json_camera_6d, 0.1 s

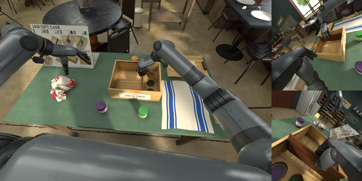R 45 -108 713, -5 54 84, -100 -6 -2, 0, tips 16 39 123, 24 55 124, 6 54 124, -14 43 57. L -298 -122 553, 0 53 85, -74 57 -35, 96, tips 17 13 122, 29 -106 123, 6 -107 125, -18 -107 121. Base. Head 8 58. Camera 666, 0 -53 -85
{"right": {"position": [0.045, -0.108, 0.713], "rotation": [-0.038, 0.836, -0.547, -0.998, -0.061, -0.024], "gripper": 0.000, "thumb": [0.016, 0.039, 0.123], "index": [0.024, 0.055, 0.124], "middle": [0.006, 0.054, 0.124], "ring": [-0.014, 0.043, 0.057]}, "left": {"position": [-0.298, -0.122, 0.553], "rotation": [0.668, 0.629, -0.398, -0.744, 0.566, -0.354], "gripper": 0.096, "thumb": [0.017, 0.013, 0.122], "index": [0.029, -0.106, 0.123], "middle": [0.006, -0.107, 0.125], "ring": [-0.018, -0.107, 0.121]}, "base": [0.000, 0.000, 0.000], "head": [0.139, 1.012]}

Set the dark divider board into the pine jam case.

{"right": {"position": [0.045, -0.105, 0.718], "rotation": [-0.037, 0.836, -0.548, -0.998, -0.060, -0.024], "gripper": 0.000, "thumb": [0.021, 0.068, 0.108], "index": [0.023, 0.039, 0.117], "middle": [0.006, 0.039, 0.116], "ring": [-0.013, 0.043, 0.057]}, "left": {"position": [-0.297, -0.121, 0.553], "rotation": [0.668, 0.629, -0.398, -0.744, 0.566, -0.354], "gripper": 0.096, "thumb": [0.017, 0.013, 0.122], "index": [0.029, -0.106, 0.123], "middle": [0.006, -0.107, 0.125], "ring": [-0.018, -0.107, 0.121]}, "base": [0.000, 0.000, 0.000], "head": [0.137, 1.012]}
